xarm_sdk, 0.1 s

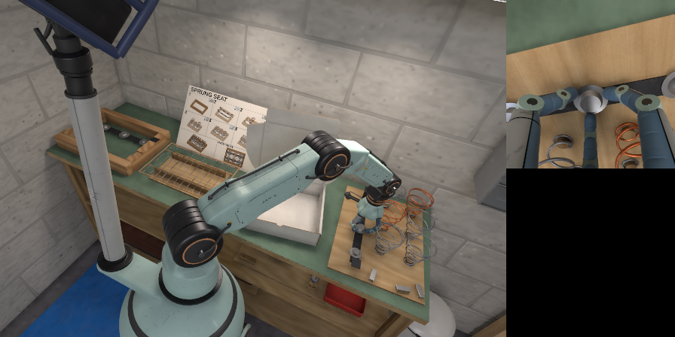R 481 -409 807, 0 0 -100, 77 -64 0, 41, tips 0 -28 147, 25 14 146, -25 14 147. Base. Camera -361 -265 1715, 69 27 -67, 42 -90 7
arm.set_servo_cartesian([480.9, -408.9, 806.5, -179.9, -0.2, 50.3])
arm.set_gripper_position(244)
arm.move_thumb(0.0, -28.4, 147.0)
arm.move_index(24.6, 13.7, 146.5)
arm.move_middle(-25.1, 14.0, 146.6)
base.move(0.0, 0.0, 0.0)

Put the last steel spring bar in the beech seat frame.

arm.set_servo_cartesian([480.8, -409.0, 805.6, -179.8, -0.2, 50.3])
arm.set_gripper_position(189)
arm.move_thumb(0.0, -22.4, 147.0)
arm.move_index(20.6, 11.6, 146.5)
arm.move_middle(-20.1, 12.0, 146.6)
base.move(0.0, 0.1, 0.0)
